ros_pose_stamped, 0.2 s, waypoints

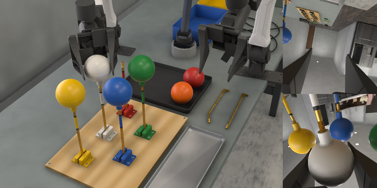R 583 -67 257, 82 57 0, -57 82 1, 75. L 501 232 269, 91 -13 -40, 14 99 -1, 75. Camera 1339 393 842, -73 -32 -60, -37 93 -4
right_pose: {position: {x: 0.5830, y: -0.0666, z: 0.2566}, orientation: {x: -0.210, y: 0.676, z: 0.213, w: 0.674}}
right_gripper: {position: 0.0750}
left_pose: {position: {x: 0.5010, y: 0.2325, z: 0.2690}, orientation: {x: 0.054, y: 0.834, z: -0.043, w: 0.547}}
left_gripper: {position: 0.0750}

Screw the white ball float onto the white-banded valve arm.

right_pose: {position: {x: 0.5838, y: -0.0639, z: 0.2566}, orientation: {x: -0.212, y: 0.675, z: 0.217, w: 0.673}}
left_pose: {position: {x: 0.5011, y: 0.2326, z: 0.2689}, orientation: {x: 0.054, y: 0.834, z: -0.043, w: 0.547}}
left_gripper: {position: 0.0747}
